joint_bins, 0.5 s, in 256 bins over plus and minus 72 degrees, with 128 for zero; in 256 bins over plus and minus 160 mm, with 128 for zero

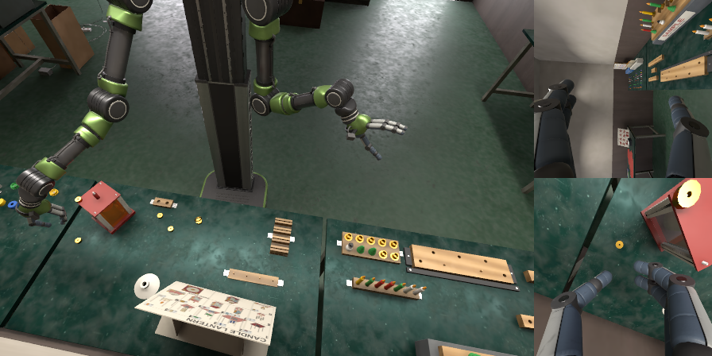R joints 26 31 50 -25 -49 -139, 622 -526 200, -1 1 -100, -56 83 1, 30, tips 0 -24 145, 12 23 147, -12 23 147. L joints 60 -5 132 0 -85 0, 340 663 512, 49 86 -14, -8 -12 -99, 126, tips 0 75 145, 12 -74 147, -12 -74 147. Torso joints 833. Base. Camera 1005 312 1176, -58 -4 -81, -11 99 3

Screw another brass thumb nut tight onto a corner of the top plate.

128 129 126 128 129 128 62 128 128 128 128 128 128 128 128 128 128 128 128 128 128 128 255 128 128 128 128 128 128 128 128 128 128 128 128 128
